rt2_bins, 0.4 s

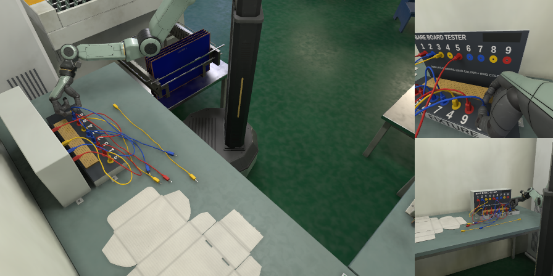R 631 376 826, -39 43 -81, 73 68 1, 0, tips 24 41 129, 25 68 131, 8 52 82, -13 49 73. Base. Camera 28 1259 1761, 1 -63 -78, -100 -2 0

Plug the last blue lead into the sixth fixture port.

0 128 128 113 128 128 128 255 128 128 128 128 128 128 128 128 125 128 129 126 128 128 128
